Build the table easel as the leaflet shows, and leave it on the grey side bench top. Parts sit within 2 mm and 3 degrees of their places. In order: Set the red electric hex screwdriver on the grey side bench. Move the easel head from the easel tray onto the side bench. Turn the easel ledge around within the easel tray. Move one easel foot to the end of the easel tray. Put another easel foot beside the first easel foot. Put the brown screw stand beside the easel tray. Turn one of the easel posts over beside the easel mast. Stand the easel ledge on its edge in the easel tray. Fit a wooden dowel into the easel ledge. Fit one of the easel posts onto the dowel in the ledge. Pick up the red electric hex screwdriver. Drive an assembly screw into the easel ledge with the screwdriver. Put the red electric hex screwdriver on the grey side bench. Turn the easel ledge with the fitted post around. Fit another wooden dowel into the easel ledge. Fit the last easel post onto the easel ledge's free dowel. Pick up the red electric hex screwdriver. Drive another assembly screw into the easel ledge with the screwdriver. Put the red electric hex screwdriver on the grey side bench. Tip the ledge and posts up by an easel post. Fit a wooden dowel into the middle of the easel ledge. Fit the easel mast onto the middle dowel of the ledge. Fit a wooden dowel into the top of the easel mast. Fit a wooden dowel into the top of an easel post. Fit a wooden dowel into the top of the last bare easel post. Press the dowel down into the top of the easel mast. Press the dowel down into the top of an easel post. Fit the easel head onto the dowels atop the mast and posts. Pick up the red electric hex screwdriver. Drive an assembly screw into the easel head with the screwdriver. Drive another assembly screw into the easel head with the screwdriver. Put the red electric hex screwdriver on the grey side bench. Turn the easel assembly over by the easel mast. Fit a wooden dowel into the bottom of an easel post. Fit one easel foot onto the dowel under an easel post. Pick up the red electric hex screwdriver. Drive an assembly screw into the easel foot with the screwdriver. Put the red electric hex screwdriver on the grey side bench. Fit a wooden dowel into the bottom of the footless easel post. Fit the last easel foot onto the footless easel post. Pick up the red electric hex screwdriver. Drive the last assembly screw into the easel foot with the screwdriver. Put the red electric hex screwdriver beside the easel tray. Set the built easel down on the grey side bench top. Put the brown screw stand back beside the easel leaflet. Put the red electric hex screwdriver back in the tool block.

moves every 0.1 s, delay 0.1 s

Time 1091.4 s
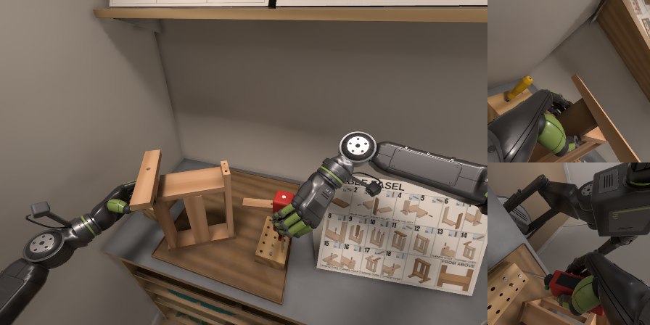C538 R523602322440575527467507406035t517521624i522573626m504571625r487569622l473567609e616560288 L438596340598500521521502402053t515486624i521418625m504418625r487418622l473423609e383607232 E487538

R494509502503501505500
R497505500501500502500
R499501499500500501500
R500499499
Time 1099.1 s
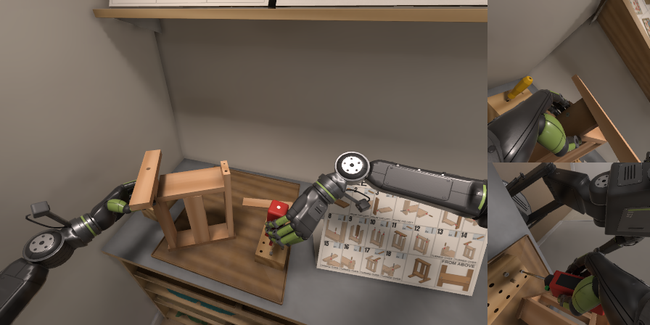C538 R520609321437571531466510407036t515521624i520573626m504571625r487569622l472568609e616563287 L438596340598500521521501402053t515486624i521418625m504418625r487418622l473423609e383607232 E487538

R500499498
R500500498
hold
R500500499
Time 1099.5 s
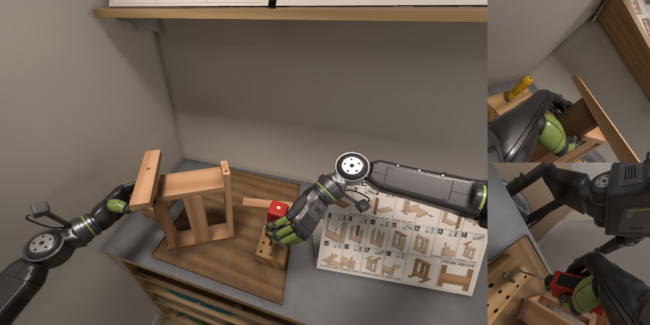C538 R520609321436571531466510407036t515521624i520573626m504571625r487569622l472568609e616563287 L438596340598500521521502402053t515486624i521418625m504418625r487418622l473423609e383607232 E487538

hold
hold
R501501499
R501501500
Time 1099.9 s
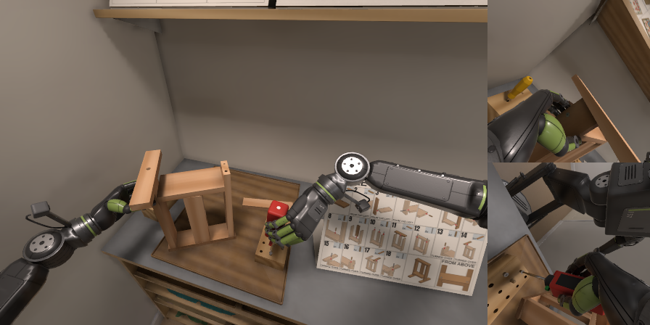C538 R520609321436571531466510407036t515521624i520573626m504571625r487569622l472568609e616563287 L438596340598500521521501402053t515486624i521418625m504418625r487418622l473423609e383607232 E487538

hold
hold
hold
R500501499
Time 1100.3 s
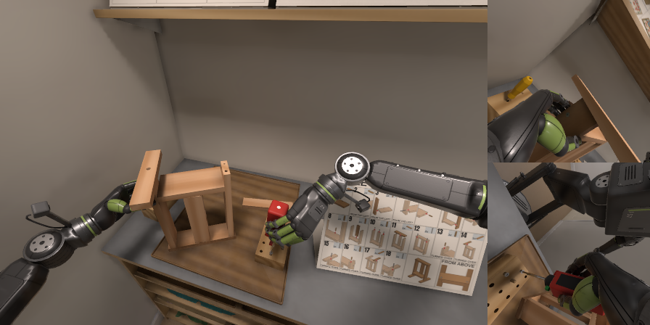C538 R520609322436571531466510407036t515521624i520573625m504571625r487569622l472568609e616563287 L438596340598500521521502402053t515486624i521418625m504418625r487418622l473423609e383607232 E487538

hold
hold
R500501499499500499500
R500500499
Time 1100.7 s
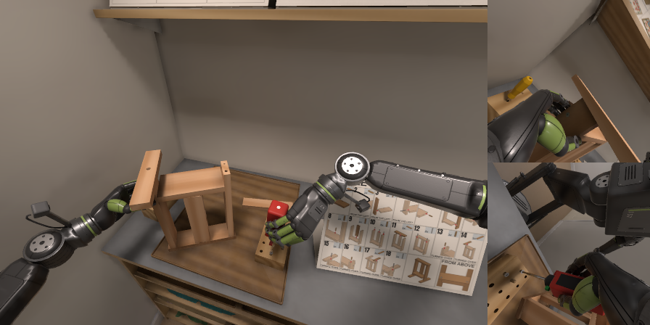C538 R520609322437571531466510407036t515521624i520573625m504571625r487570622l472568609e616563287 L438596340598500521521502402053t515486624i521418625m504418625r487418622l473423609e383607232 E487538

R500500499
hold
hold
hold
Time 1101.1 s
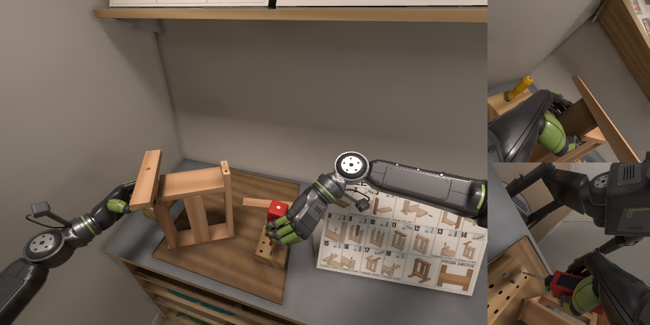C538 R520609321437571530466510406036t515521624i520572625m504571625r487570622l472568609e616563287 L438596340598500521521501402053t515486624i521418625m504418625r487418622l473423609e383607232 E487538

hold
hold
hold
hold
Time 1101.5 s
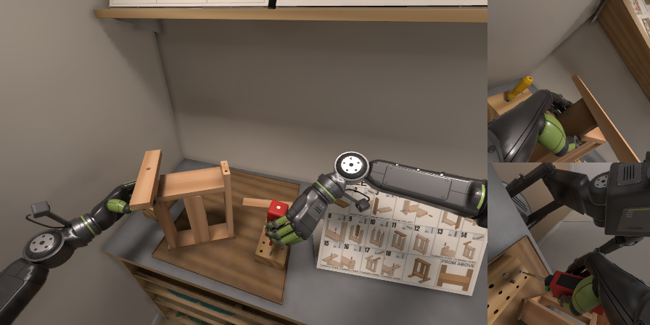C538 R520609321437571530466510406036t515521624i520572625m504571625r487570622l472568609e616563287 L438596340598500521521501402053t515486624i521418625m504418625r487418622l473423609e383607232 E487538

hold
hold
hold
hold
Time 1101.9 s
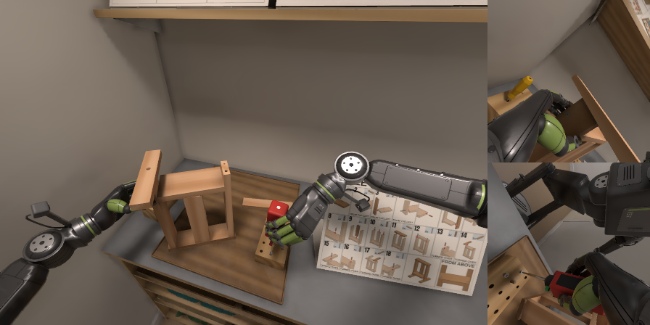C538 R520609321437571530466510406036t515521624i520572625m504571625r487570622l472568609e616563287 L438596340598500521521501402053t515486624i521418625m504418625r487418622l473423609e383607232 E487538

hold
hold
hold
hold
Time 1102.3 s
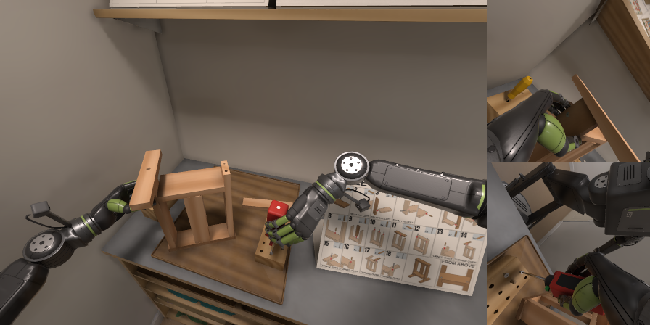C538 R520609321437571530466510406036t514521624i520572625m504571625r487570622l472568609e616563287 L438596340598500521521501402053t515486624i521418625m504418625r487418622l473423609e383607232 E487538

hold
hold
hold
hold
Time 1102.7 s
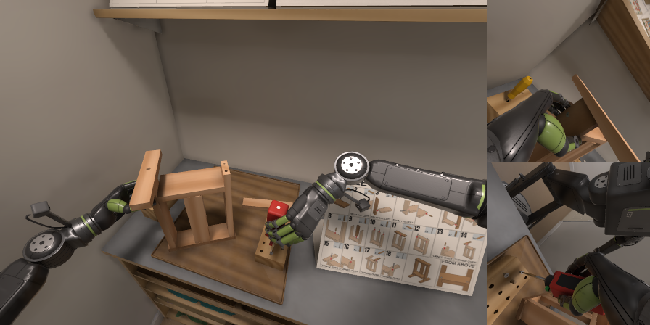C538 R520609321437571530466510406036t514521624i520572625m504571625r487570622l472568609e616563287 L438596340598500521521501402053t515486624i521418625m504418625r487418622l473423609e383607232 E487538

hold
hold
R500496499t503541483i501477493m500488496r500492497l500498500
R500492499
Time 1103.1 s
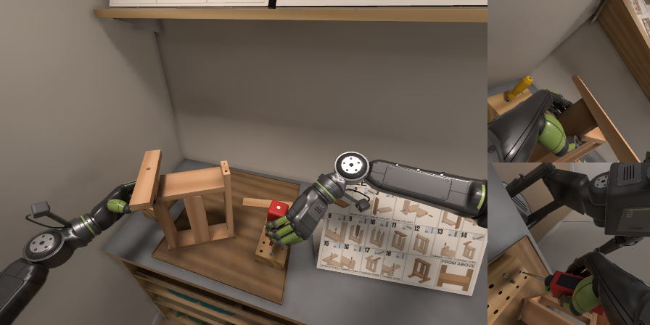C538 R520609321437572530466509406036t515521624i521573626m504571625r487569622l472568609e616563287 L438596340598500521521501402053t515486624i521418625m504418625r487418622l473423609e383607232 E487538

R500488499
R500487499i499478494r501494498
R500487499
R500487499
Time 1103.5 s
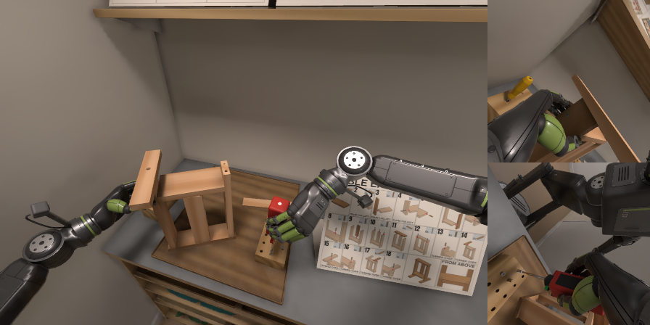C538 R520605321437572530466510406036t516521624i522573626m504571625r487569621l473568609e616562287 L438596340598500521521501402053t515486624i521418625m504418625r487418622l473423609e383607232 E487538

R500486499
R500485499
R500484499
R500485499
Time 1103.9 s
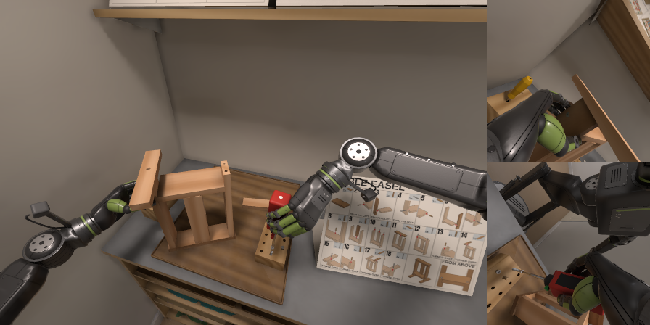C538 R520599321437572530466510406036t516521624i522573626m504571625r487569621l473568609e616560287 L438596340598500521521501402053t515486624i521418625m504418625r487418622l473423609e383607232 E487538

R500489499
R499493498
R499496499
R500497499
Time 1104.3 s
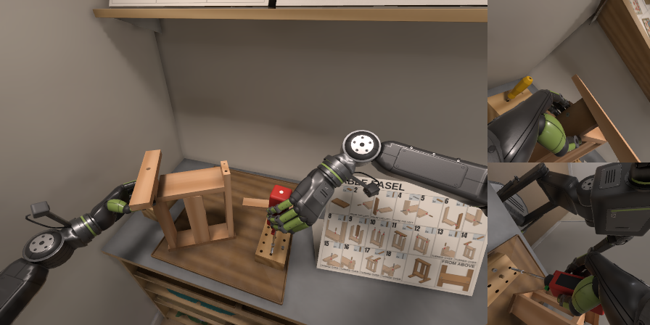C538 R520596321437572530466510406036t516521624i522573626m504571625r487569621l473568609e616560287 L438596340598500521521501402053t515486624i521418625m504418625r487418622l473423609e383607232 E487538

hold
hold
hold
R500489499
R500479499
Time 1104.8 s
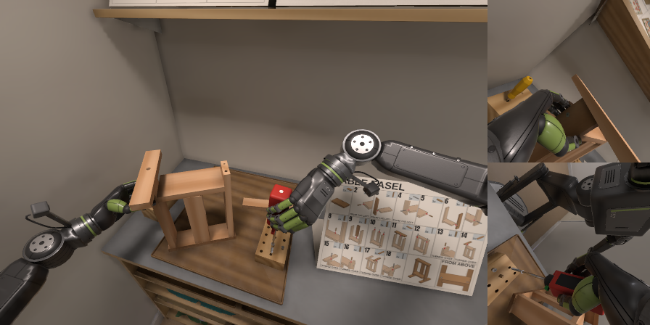C538 R520595321437572530466510406036t516521624i522573626m504571625r487569621l473568609e616559287 L438596340598500521521501402053t515486624i521418625m504418625r487418622l473423609e383607231 E487538

R498472499500501500500
R496469499500503500500e499490503
R493463499500505501500e496487504
R490456499500506501500e495486506
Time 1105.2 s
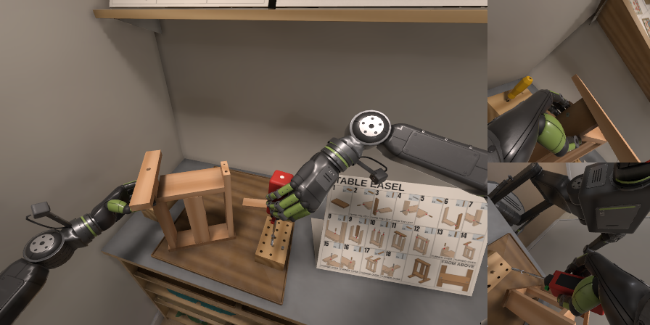C538 R518582321438571533462509408036t516521624i522573626m504571625r487569621l473568609e616556288 L438597340598500521521502402053t515486624i521418625m504418625r487418622l473423609e384607231 E487538

R487450499500507500500e491485511
R486446499500508500500e488482513
R485444500500508500500e487478513
R483446500500509500500e484476514
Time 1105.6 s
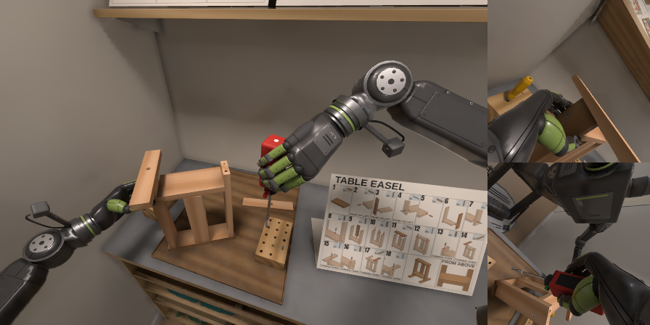C538 R513559322443572539452509413036t516521624i522573626m504571625r487569621l473568609e611547294 L438596340598500521521501402053t515486624i521418625m504418625r487418622l473423609e383607232 E487538

R477448502500509501500e479473516
R471451504501510501500
R465457506501510500500
R460461508500511501500
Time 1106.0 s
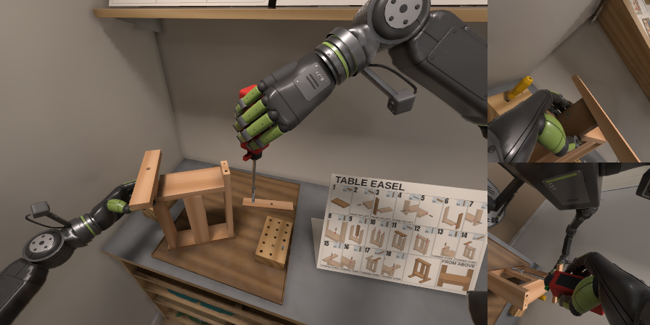C538 R501539324450572548439510421036t516521624i522573626m504571625r487569621l473568609e599535301 L438596340598500521521502402053t515486624i521418625m504418625r487418622l473423609e383607232 E487538

R457466510500511501500
R455469510501511500500i498477493r500494498l501499500e460468510
R453472510501510500500e457467507
R452474511501510501500e455471504
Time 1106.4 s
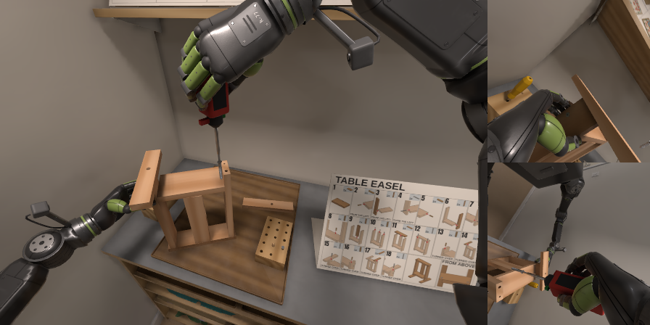C538 R481526330458573555427510432035t516521624i521573626m504571625r487569621l473568609e581521307 L439596340598500521521501402053t515486624i521418625m504418625r487418622l473423609e383607231 E487538

R451481513501510501500e453476503
R450488513501509500500e451481502
R448495514501508501500e450486501
R449501514501508501500e450492500
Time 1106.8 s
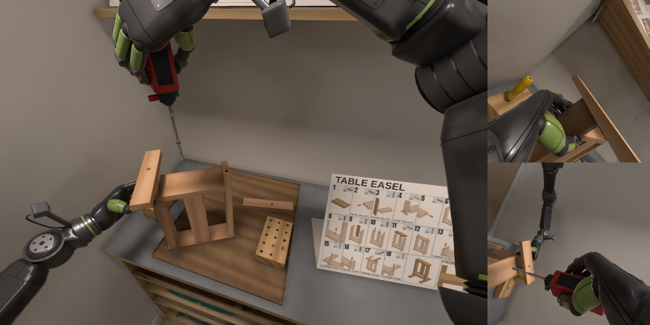C538 R459520336466573560419510443035t516521624i521573626m503571625r487569621l473568609e560512307 L439596340598500521521502402053t515486624i521418625m504418625r488418622l473423609e384607231 E487538

R455504513501507500500e454496499
R463505511501505500500e460499498
R474506508501503501500t500541484m501488496r501495499l499499500e473502499
R485507505501502501500
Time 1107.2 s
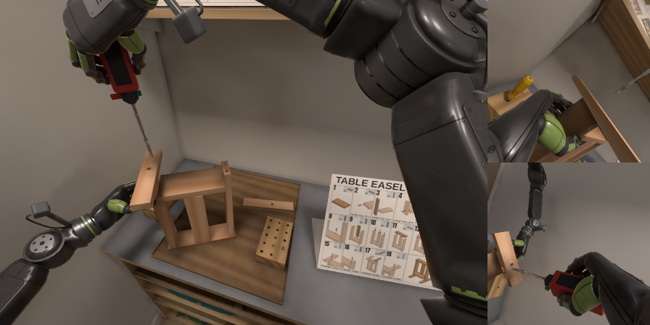C538 R442523341472573563414510450035t516521624i521573626m504571625r487569621l473568609e543510307 L439596340598500521521502402053t515486624i521418625m504418626r488418622l473423609e384607231 E487538

R495506503
R500505500
R502502499
hold
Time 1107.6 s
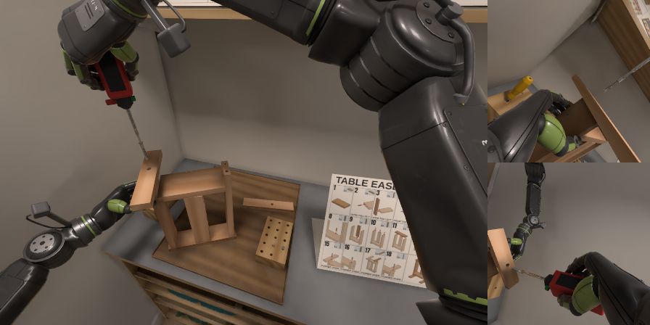C538 R440526342472572563414510451036t516521624i521573626m504571625r488570621l472568609e541511307 L439596340598500521521502402053t515486624i521418625m504418626r488418622l473423609e384607231 E487538

hold
hold
hold
hold
R502498498
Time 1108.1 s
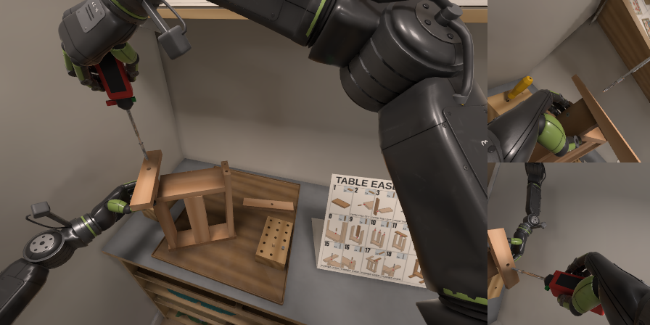C538 R440526342472572563414510450036t516521624i521573626m504571625r488570621l472568609e541512307 L439596340598500521521502402053t515486624i521418625m504418626r488418622l473423609e384607231 E487538

R503498498
hold
hold
hold
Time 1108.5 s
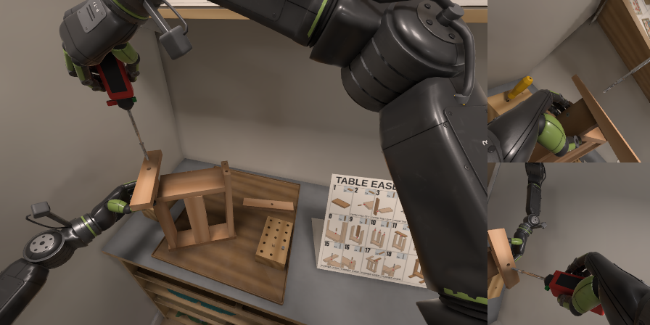C538 R440526342472572563414510450036t516521624i521573626m504571625r488570621l472568609e542512307 L439596340598500521521502402053t515486624i521418625m504418626r488418622l473423609e384607231 E487538

R501502498
R501506497499500501500 Lt504448479m500518496r501509499
R502508497
R502507498
R501505498
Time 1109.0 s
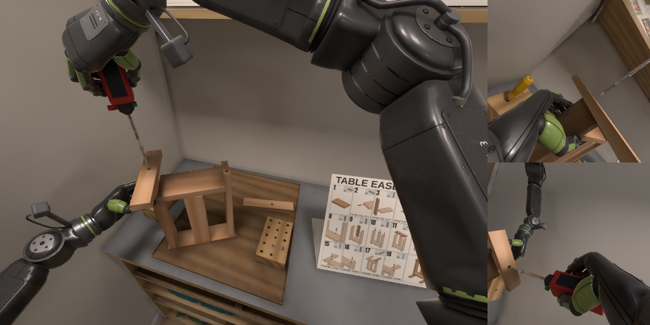C538 R440529341471572563414509450036t516521624i521573626m504571625r488570621l472568609e543513309 L439596340598500521521502402053t515486624i521418625m504418626r488418622l473423609e384607231 E487538

R501502498
hold
hold
hold
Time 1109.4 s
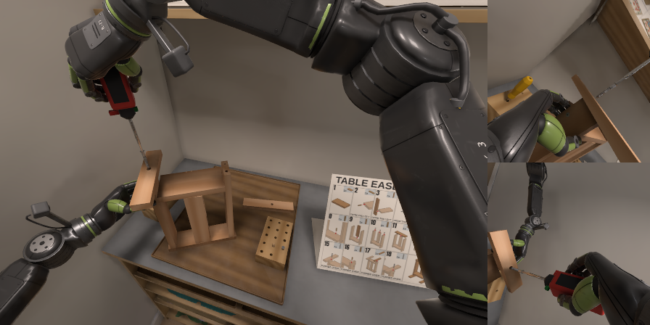C538 R440531341471572563414509450036t516521624i521573626m504571625r488570621l472568609e543513309 L439596340598500521521502402053t515486624i521418625m503418626r488418622l473423609e384607231 E487538

hold
Rl501499500
hold
hold
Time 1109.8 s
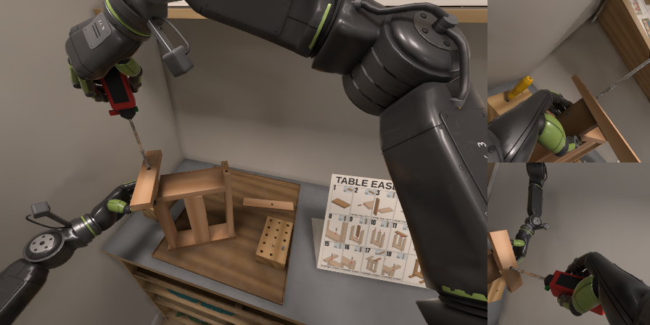C538 R440531341471572563414509450036t515521624i521573626m504571625r488570621l473568609e543513309 L439596340598500521521502402053t515486624i521418625m503418626r488418622l473423609e384607231 E487538

R502499499
R501501499
R501503499
R501504498
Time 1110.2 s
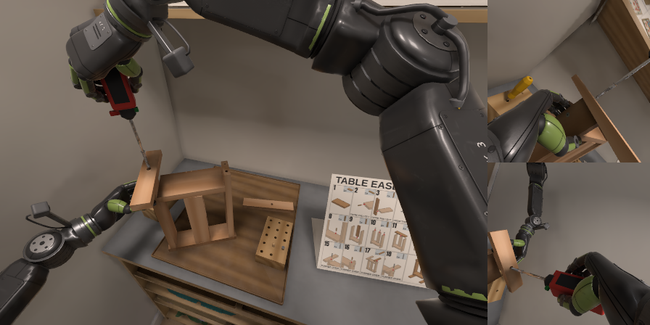C538 R439531341471572563414509450036t515521624i521573626m504571625r488570621l473568609e543514309 L439596340598500521521502402053t515486624i521418625m503418626r488418622l473423609e384607231 E487538

R502504498
R502503499
R501503499
R501503498
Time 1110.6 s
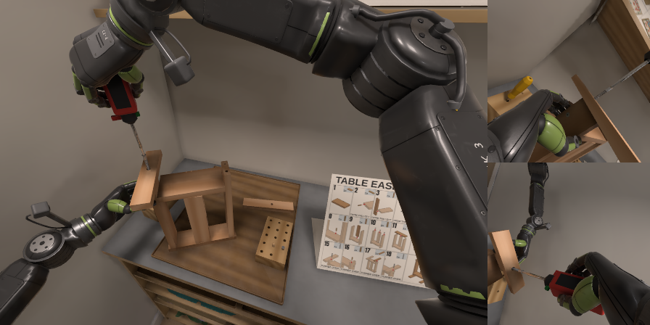C538 R440534341471572563414509450036t515521624i521573626m504571625r488570621l473568609e544515310 L439596340598500521521502402053t515486624i521418625m503418626r488418622l473423609e384607231 E487538

R502503498
R502503499e500500500
R502503499
R501503498
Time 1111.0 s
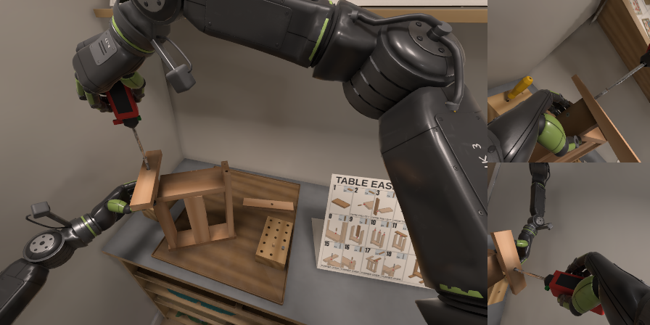C538 R439536342471572563414509450036t515521624i521573626m504571625r488570621l473568609e545515310 L439596340598500521521502402053t515486624i521418625m503418626r488418622l473423609e384607231 E487538

R501503498
R502504499
R502498499 L501499499500500500500
hold
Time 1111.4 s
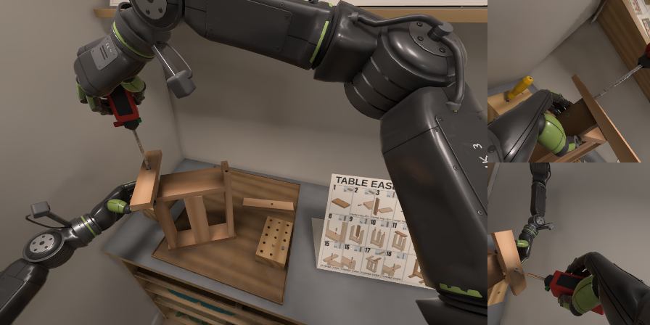C538 R439537341471572563414508450036t514521624i521572625m504571625r488570621l473569609e545515310 L439596340598500521521502402053t515486624i521418625m503418626r488418622l473423609e384607232 E487538

hold
hold
Rt503541483r500494499l500498499
hold
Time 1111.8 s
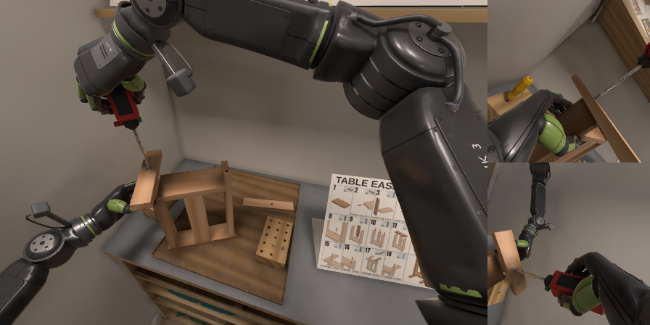C538 R439537341471572563414509450036t514521624i521572625m504571625r488570621l473569609e545515310 L439596340598500521521502402053t515486624i521418625m503418626r488418622l473423609e384607231 E487538

Rt504547478i499474491m500486495r500493498
R502501499t506556469i499467488m501483494r500491498l500497500
R502504499t507557466i499466487m501482493
R502506499i497467487
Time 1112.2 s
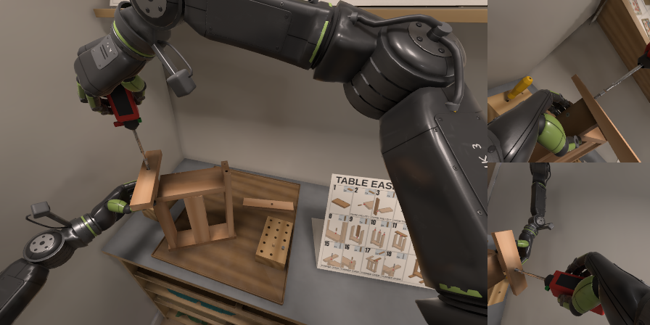C538 R439537341471572563414508450035t515521624i524572626m504571625r487569622l473568609e545515310 L439596340598500521521502402053t515486624i521418625m503418626r488418622l473423609e384607231 E487538

R502507500r501491497
R501506500
R501507500
R501507500
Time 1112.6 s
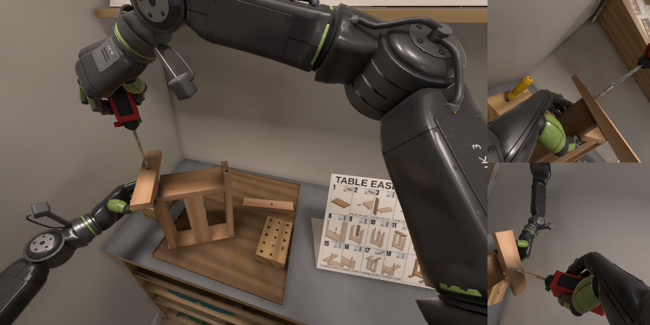C538 R439538341470572563414508450035t514521624i520572625m504571625r487569621l472568609e545516311 L439596340598500521521502402053t515486624i521418625m503418626r488418622l473423609e384607232 E487538

hold
R501507500
R501507500
R502507500
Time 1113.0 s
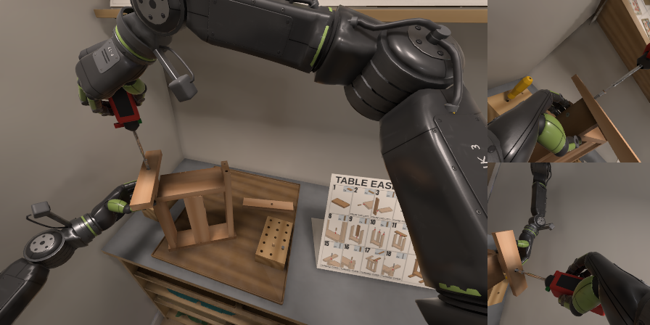C538 R439538341470572563414508450035t513521624i520571625m504571625r487569621l472568609e545516311 L439596340598500521521502402053t515486624i521418625m503418626r488418622l473423609e384607232 E487538

R502507501t510558465m501483494r501492498
R502507501
R501507500
R501507500
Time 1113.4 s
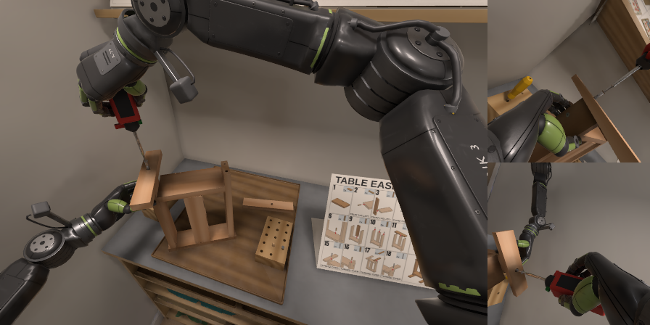C538 R439539341470572563414508450035t513521624i520571625m504571625r487570621l472568609e546516311 L439596340598500521521502402053t515486624i521418625m503418626r488418622l473423609e384607232 E487538

R502508500
hold
hold
R501507501
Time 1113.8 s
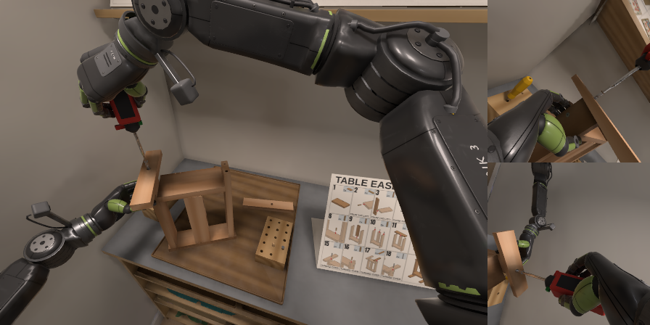C538 R439539341470572563414508449035t513521624i520571625m504571625r487570621l472568609e546517312 L439596340598500521521502402053t515486624i521418625m503418626r488418622l473423609e384607232 E487538

R501508501
Rt512559464l500497500
R502507500
R502507500
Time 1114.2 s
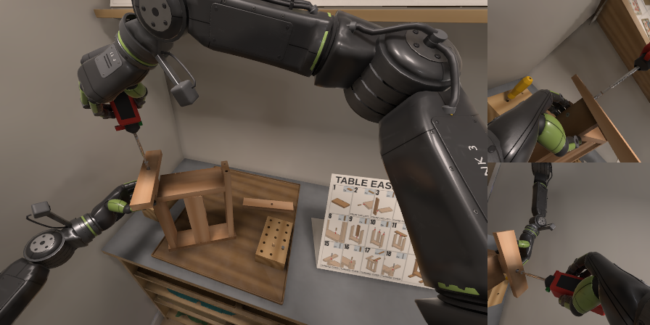C538 R439539341469571563414508449035t512521624i520571625m504571625r487570621l471568609e546517312 L439596340598500521521502402053t515486624i521418625m503418626r488418622l473423609e384607232 E487538

R502508500i500469488l500498500
hold
R502507501
Ri505468488m501484494l501499500
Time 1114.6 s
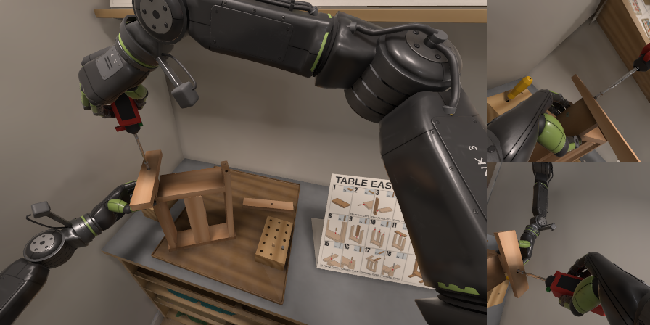C538 R439540341470572563414508449035t511520624i515571624m503570625r487570621l471568609e546517312 L439596340598500521521502402053t515486624i521418625m503418626r488418622l473423609e384607232 E487538

R501507500
hold
Rt514559464m501484495r500492498l500497499
R502508501
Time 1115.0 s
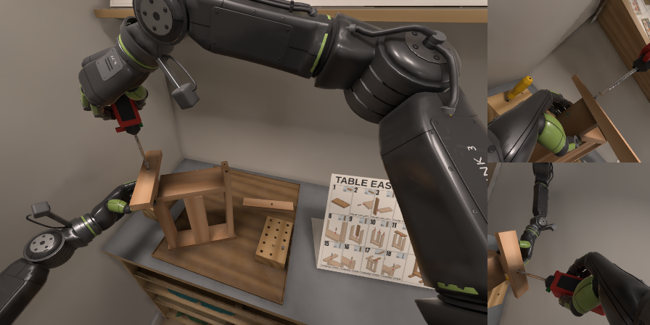C538 R439540341469572563414508449035t512520624i518571625m503570624r487570621l471569610e546517312 L439596340598500521521502402053t515486624i521418625m503418626r488418622l473423609e384607232 E487538

hold
hold
hold
R501508501
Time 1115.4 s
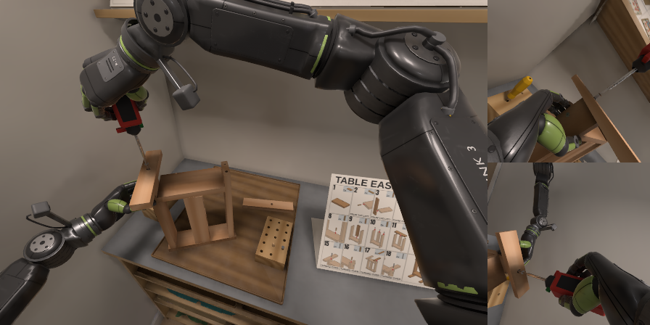C538 R439541341469572563414508449035t512520624i518570625m503570624r487570621l471568609e546518312 L439596340598500521521502402053t515486624i521418625m503418626r488418622l473423609e384607232 E487538

hold
hold
hold
R501508500i502469489l499497500
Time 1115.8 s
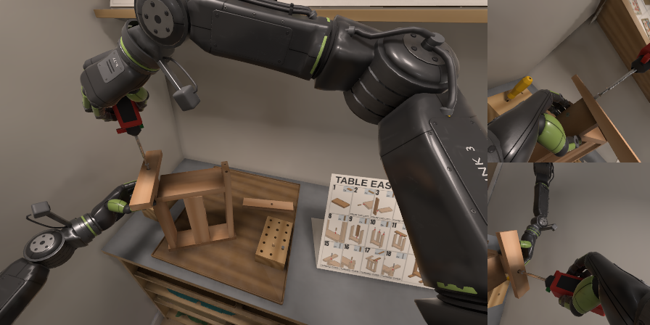C538 R439541341469572563415508449035t512520624i518570625m503570624r487570621l471568609e546518312 L439596340598500520520502402053t515486624i521418625m503418626r488418622l473423609e384607232 E487538

hold
hold
R502508501t515560463i500471489r500493498l499499500
hold
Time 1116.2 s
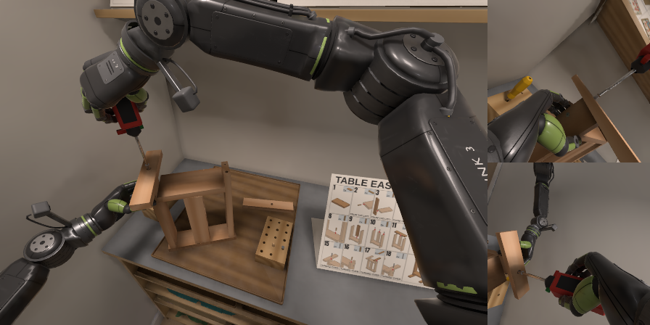C538 R439542341469571563415508449035t512520624i520570625m504570624r487570621l471569609e546518312 L439596340598500520520502402053t515486624i521418625m503418626r488418622l473423609e384607232 E487538

R502508501
hold
hold
R502508501
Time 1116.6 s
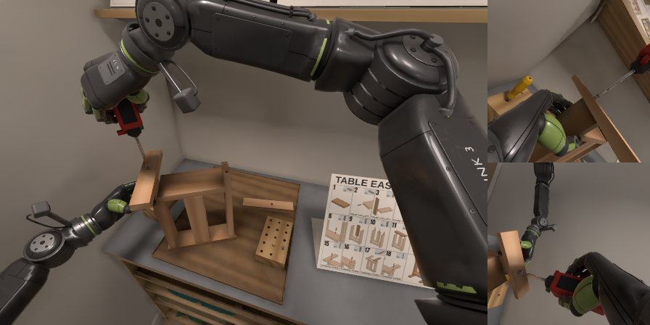C538 R439542341469571563415508448035t512520624i520570625m504570624r486570621l471569609e546518312 L439596340598500520520502402053t515486624i521418625m503418626r488418622l473423609e384607232 E487538

Rm500485496l499497500 Lt503449479m501518496r500508499
R502508501
hold
hold
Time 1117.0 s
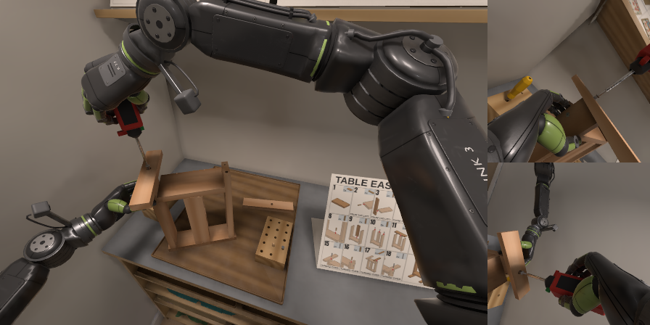C538 R439542341469571563415508448035t512520624i520570625m503570624r486570621l471569609e546518313 L439596340598500520520502402053t515486624i521418625m504418626r487417622l473423609e384607232 E487538

R502508501t516560463i500471490l500498500
hold
hold
R502508502
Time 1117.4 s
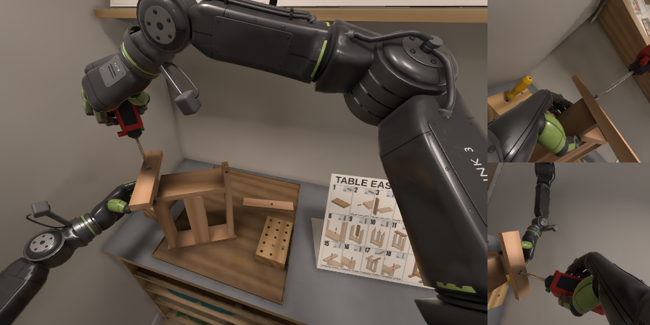C538 R439543341469571563415508448035t513520624i521570625m503570624r486570621l471569609e547519313 L439596340598500520520502402053t515486624i521418625m504417626r487417622l473423609e384607232 E487538

hold
R501508501
R501508501
hold
